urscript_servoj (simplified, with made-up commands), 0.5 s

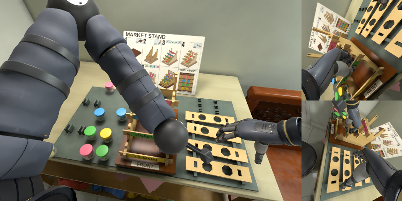R joints 88 62 -93 123 97 -50 -18, 421 -140 937, 0 0 -100, 26 97 0, 96, tips 15 -12 123, 21 106 124, 4 106 125, -13 107 122, -28 104 102. L joints 113 15 -124 134 -117 86 -65, 387 103 905, -4 33 -94, -100 0 4, 0, tips 15 -41 123, 23 -58 125, 6 -54 124, -10 -43 56, -22 -42 51. Torso joints 661. Base. Head 22 46. Camera 125 30 1374, 64 26 -72, 38 -93 0
right: servoj([1.5309, 1.0817, -1.6252, 2.1504, 1.6903, -0.8809, -0.3105])
right: rq_move(0)
right: set_thumb([0.015, -0.012, 0.123])
right: set_index([0.021, 0.106, 0.124])
right: set_middle([0.004, 0.106, 0.125])
right: set_ring([-0.013, 0.107, 0.122])
right: set_little([-0.028, 0.104, 0.102])
left: servoj([1.9769, 0.2546, -2.1717, 2.3400, -2.0398, 1.5020, -1.1275])
left: rq_move(255)
left: set_thumb([0.015, -0.041, 0.123])
left: set_index([0.023, -0.058, 0.125])
left: set_middle([0.006, -0.054, 0.124])
left: set_ring([-0.010, -0.043, 0.056])
left: set_little([-0.022, -0.042, 0.051])
set_torso([0.661])
set_base([0.000, 0.000, 0.0000])
set_head([0.3849, 0.8029])

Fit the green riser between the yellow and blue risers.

right: servoj([1.5307, 1.0813, -1.6248, 2.1481, 1.6927, -0.8815, -0.3129])
right: set_index([0.021, 0.106, 0.125])
left: servoj([1.9563, 0.2442, -2.1867, 2.3319, -2.0604, 1.5002, -1.1147])
left: set_thumb([0.015, -0.055, 0.118])
left: set_index([0.022, -0.053, 0.122])
left: set_middle([0.006, -0.045, 0.120])
left: set_ring([-0.010, -0.043, 0.055])
left: set_little([-0.021, -0.041, 0.051])
